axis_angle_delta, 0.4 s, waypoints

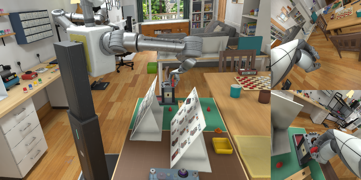R 551 -227 170, -6 8 -100, 8 99 7, 14, tips 16 36 133, 28 67 135, 10 65 134, -11 47 60. L 500 398 488, 0 0 -100, -100 10 0, 12, tips 16 -37 134, 26 -65 136, 7 -65 135, -11 -44 71. Base. Camera -540 -1134 769, 57 72 -40, 76 -65 -8

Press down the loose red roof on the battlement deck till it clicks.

right position: -0.1 0.0 0.0; rotation: -0.76 0.59 0.27 0.2; gripper: 1.6; thumb: 0.0 -0.1 0.0; index: 0.0 0.2 0.0; middle: 0.0 0.0 0.0; ring: 0.0 -0.1 0.0
left position: -0.1 0.0 0.0; gripper: 1.2; thumb: 0.0 0.0 0.0; middle: 0.0 0.0 0.0; ring: 0.0 0.0 0.0
base: 0.0 0.0 0.0
